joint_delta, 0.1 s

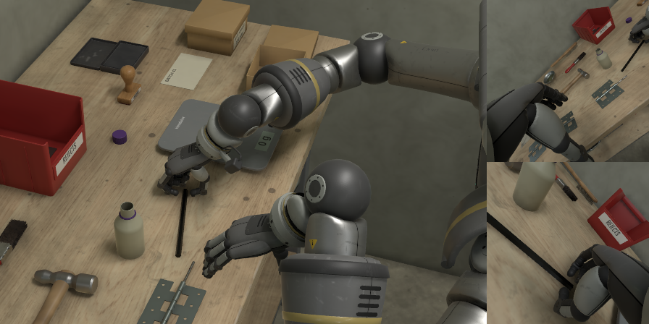R joints 85 34 -78 95 -134 64 -132, 684 -72 0, -1 0 -100, 96 29 -1, 11, tips 14 23 91, 15 56 91, 5 37 63, -8 34 56, -18 33 50. L joints 66 60 -9 141 73 -115 53, 461 259 228, 0 0 -100, -100 0 0, 81, tips 13 10 103, 18 -89 104, 3 -90 105, -11 -90 102, -24 -88 86. Torso joints 208. Camera 281 934 1007, 21 -73 -65, -95 -30 3

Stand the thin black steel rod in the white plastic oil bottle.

R498500499500497498502500t500500500i500500500m500500500r500500500l500500500 L500500500500500500500500
